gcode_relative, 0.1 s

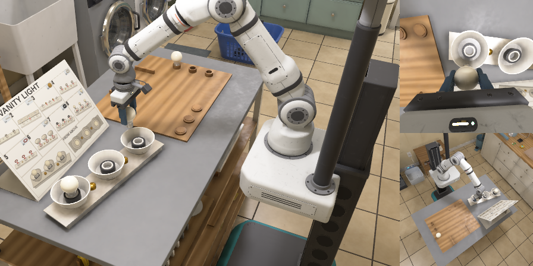R 586 160 157, 0 -1 -100, 1 100 -1, 49. Base. Camera -62 1081 1015, 29 -71 -64, -92 -40 2

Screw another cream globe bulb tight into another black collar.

G91 G1 X-1.3 Y24.1 Z-0.8 A0.6 B0.1 C2.3 S41.6
